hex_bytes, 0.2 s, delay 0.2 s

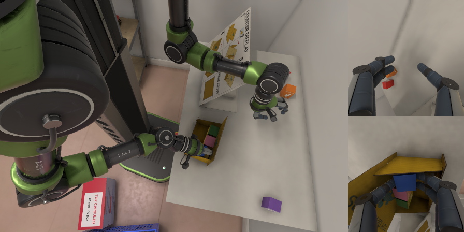R 132 779 174, 44 89 9, -86 39 34, 40, tips 0 -29 145, 12 27 146, -12 28 147. L 420 681 306, 69 72 -4, -71 67 -22, 48, tips 0 33 145, 12 -32 147, -12 -32 146. Base. Camera 844, 2 92 39, 100 -2 0

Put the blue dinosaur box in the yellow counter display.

7E87F17B0800800800A268007ED8008008008008008008006EC5968A07196BC4399E2800800800800800800800800800800800800
